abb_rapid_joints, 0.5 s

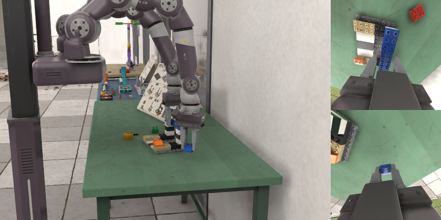R joints 19 50 37 84 0 9 -64, 399 -304 64, -1 1 -100, 71 -70 -1, 31. L joints -37 60 21 72 0 27 128, 426 -87 96, 0 0 -100, 100 2 0, 48. Torso joints 791. Base. Camera -101 -1500 480, 32 92 -22, 95 -33 0
T_ROB_R: MoveAbsJ [18.6,49.9,36.9,84.3,0.4,9.3,-64.5], vmax, fine, tool0;
T_ROB_R: g_MoveTo 30.5;
T_ROB_L: MoveAbsJ [-37.0,60.1,20.6,72.1,0.0,26.8,128.1], vmax, fine, tool0;
T_ROB_L: g_MoveTo 48.0;
Set_torso [790.9];
Set_base [0.0,0.0,0.0];

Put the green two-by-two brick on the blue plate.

T_ROB_R: MoveAbsJ [18.6,49.6,37.1,84.6,0.5,9.1,-64.8], vmax, fine, tool0;
T_ROB_R: g_MoveTo 1.0;
T_ROB_L: MoveAbsJ [-36.8,56.7,21.0,74.7,0.0,27.1,127.8], vmax, fine, tool0;
T_ROB_L: g_MoveTo 47.8;
Set_base [-0.1,-0.1,0.0];
